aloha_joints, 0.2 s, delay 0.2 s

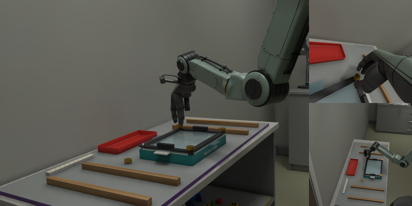R joints 45 17 91 -16 -75 25, 488 -464 95, 1 0 -100, 33 -94 0, 31, tips 19 31 148, 31 81 149, 8 81 150, -13 48 79. Torso joints 692. Base. Camera 275 878 370, 22 -96 -15, -97 -22 -6
[0.779, 0.304, 1.593, -0.274, -1.304, 0.444, 0.27, 0.019, 0.031, 0.148, 0.031, 0.081, 0.149, 0.008, 0.081, 0.150, -0.013, 0.048, 0.079, 0.692, 0.000, 0.000, 0.000]

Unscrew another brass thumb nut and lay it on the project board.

[0.667, 0.413, 1.427, -0.580, -1.529, 1.051, 0.27, 0.019, 0.031, 0.148, 0.031, 0.082, 0.149, 0.008, 0.081, 0.150, -0.013, 0.048, 0.079, 0.692, 0.000, 0.000, 0.000]
